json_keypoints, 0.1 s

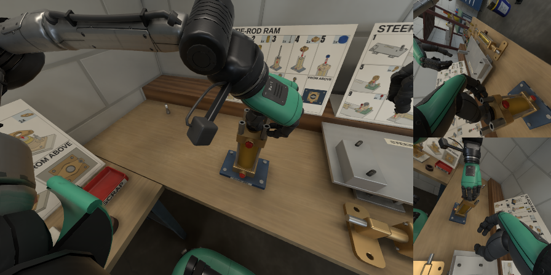R 441 -182 1121, 1 0 -100, 34 94 0, 26, tips 14 26 124, 24 67 125, 6 67 125, -10 40 66, -21 39 59. L 412 23 1046, 50 8 -86, -6 100 6, 11, tips 17 -34 122, 25 -60 124, 5 -60 125, -10 -40 58, -22 -40 53. Base. Head 24 36. Camera 154 36 1256, 63 33 -71, 40 -91 -7
{"right": {"points": [439.7, -182.4, 1240.7, 433.7, -204.1, 1120.6, 449.0, -160.9, 1120.8], "thumb": [14.5, 26.5, 124.0], "index": [23.7, 67.1, 125.2], "middle": [6.2, 67.5, 124.9], "ring": [-9.9, 40.2, 65.9], "little": [-21.1, 38.7, 59.3]}, "left": {"points": [352.6, 12.7, 1149.7, 411.1, 38.4, 1046.9, 413.0, 7.1, 1045.0], "thumb": [17.2, -33.6, 122.4], "index": [24.8, -59.9, 124.1], "middle": [4.8, -60.1, 125.4], "ring": [-9.7, -40.5, 58.0], "little": [-21.8, -39.7, 52.7]}, "base": [0.0, 0.0, 0.000], "head": [0.420, 0.630]}

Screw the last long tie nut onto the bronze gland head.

{"right": {"points": [439.7, -183.1, 1240.9, 433.8, -204.6, 1120.8, 449.1, -161.5, 1121.1], "thumb": [14.6, 26.4, 124.0], "ring": [-10.3, 39.5, 65.4], "little": [-20.7, 38.6, 59.2]}, "left": {"points": [361.9, -12.8, 1150.1, 404.6, 34.6, 1047.3, 418.7, 7.9, 1045.4], "thumb": [17.2, -34.6, 122.4], "index": [24.7, -59.2, 124.0], "little": [-21.5, -39.6, 52.7]}}
